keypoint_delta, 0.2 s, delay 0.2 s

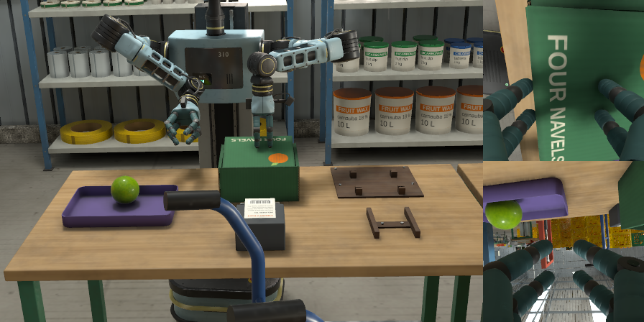R -196 645 1857, -9 38 -92, 99 -7 -12, 20, tips 19 -18 131, 19 18 131, -19 18 131, -19 -18 131. L 45 660 1858, 0 100 -6, -2 -6 -100, 63, tips 19 42 131, 19 -37 131, -19 -37 131, -19 43 132. Base. Camera 792, -1 36 93, 100 3 0

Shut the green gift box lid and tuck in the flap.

R500500500496500501505499499t500500500i500500500m500500500r500500500 L500518501501502520501498489t500491499i500507499m500507499r500490499 B500500500
